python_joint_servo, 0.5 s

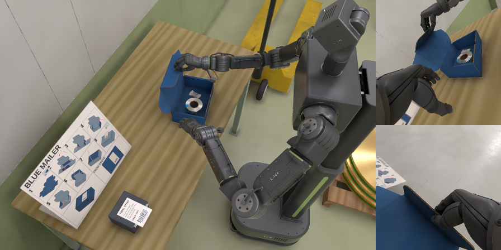R joints 14 31 -25 108 -20 -24 51, 607 -170 242, 80 15 -59, 57 16 81, 0, tips 13 33 104, 18 44 106, 4 43 103, -11 40 103, -22 40 91. L joints 40 44 -62 110 45 -44 14, 495 70 137, 14 -15 -98, -66 72 -21, 60, tips 13 -3 104, 17 -76 105, 3 -75 105, -11 -76 102, -23 -75 92. Torso joints 810. Base. Camera 361 819 1328, 11 -54 -83, -98 -20 1
right.servo_j([0.243, 0.548, -0.439, 1.888, -0.353, -0.415, 0.882])
right.gripper.move(0.000)
right.move_thumb(0.013, 0.033, 0.104)
right.move_index(0.018, 0.044, 0.106)
right.move_middle(0.004, 0.043, 0.103)
right.move_ring(-0.011, 0.040, 0.103)
right.move_little(-0.022, 0.040, 0.091)
left.servo_j([0.703, 0.774, -1.084, 1.926, 0.784, -0.760, 0.238])
left.gripper.move(0.060)
left.move_thumb(0.013, -0.003, 0.104)
left.move_index(0.017, -0.076, 0.105)
left.move_middle(0.003, -0.075, 0.105)
left.move_ring(-0.011, -0.076, 0.102)
left.move_little(-0.023, -0.075, 0.092)
torso.move(0.810)
base.move(0.000, 0.000, 0.000)

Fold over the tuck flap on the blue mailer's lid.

right.servo_j([0.210, 0.508, -0.413, 1.853, -0.406, -0.361, 0.887])
right.move_thumb(0.015, 0.054, 0.094)
right.move_index(0.016, 0.026, 0.098)
right.move_middle(0.004, 0.038, 0.102)
right.move_ring(-0.010, 0.036, 0.101)
right.move_little(-0.023, 0.040, 0.092)
left.servo_j([0.705, 0.772, -1.085, 1.922, 0.787, -0.759, 0.235])
left.move_middle(0.003, -0.076, 0.105)
left.move_ring(-0.010, -0.076, 0.102)
left.move_little(-0.023, -0.077, 0.091)
